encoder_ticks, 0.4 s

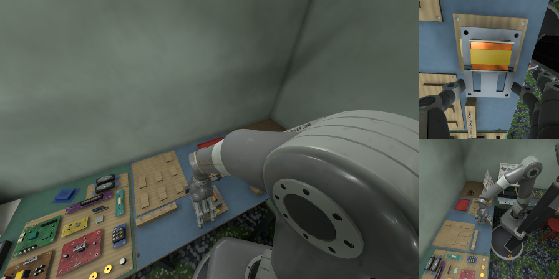R joints -67 7 -23 134 3 47 163, 289 280 69, -10 8 -99, -80 -60 3, 89, tips 0 -58 176, 30 95 176, 0 54 178, -30 95 176. Torso joints 665. Base. Camera 21 173 734, 72 14 -68, 20 -98 0
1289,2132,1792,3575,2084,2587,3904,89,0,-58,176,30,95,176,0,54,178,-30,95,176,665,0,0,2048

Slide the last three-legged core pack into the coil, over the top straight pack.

1310,2132,1782,3581,2087,2585,3872,75,0,-28,172,30,94,176,0,11,169,-30,94,176,665,0,0,2048
